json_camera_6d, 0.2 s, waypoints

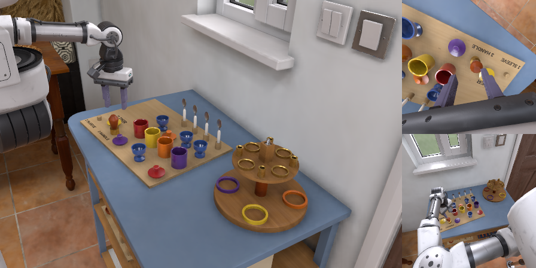R -273 -96 1152, -3 86 51, -97 -14 18, 46. Base. Camera 644, 3 -86 -51
{"arm": {"position": [-0.273, -0.096, 1.152], "rotation": [-0.226, 0.494, -0.839, -0.974, -0.143, 0.178], "gripper": 0.046}, "base": [0.000, 0.000, 0.000]}

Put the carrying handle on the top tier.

{"arm": {"position": [-0.290, -0.083, 1.173], "rotation": [-0.192, 0.498, -0.846, -0.981, -0.124, 0.149], "gripper": 0.046}, "base": [0.000, 0.000, 0.000]}
